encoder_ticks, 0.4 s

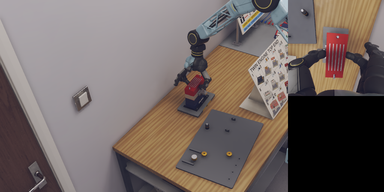R joints 16 48 13 89 3 46 -18, 802 -32 133, 0 21 -98, 99 16 3, 54, tips 0 -40 165, 30 95 176, 0 37 165, -30 94 176. Torso joints 557. Camera -174 1180 1424, 58 -50 -65, -73 -66 -14
2225,2593,2197,3058,2082,2566,1842,54,0,-40,165,30,95,176,0,37,165,-30,94,176,557

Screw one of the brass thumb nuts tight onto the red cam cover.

2227,2572,2199,3056,2084,2589,1845,61,0,-43,170,30,111,167,0,40,171,-30,109,169,557
